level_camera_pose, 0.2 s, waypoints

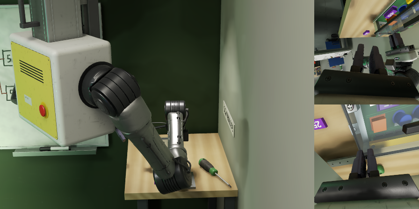R 52 817 1692, 0 100 0, 3 0 100, 8. L -133 761 1737, 50 72 -48, 86 -35 37, 15. Base. Camera 884, -1 34 94, 100 2 0
R513704673500600500503500600008 L467690684550572452586465537015 B500500500

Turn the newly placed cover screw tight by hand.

R513704673500600500523500597000
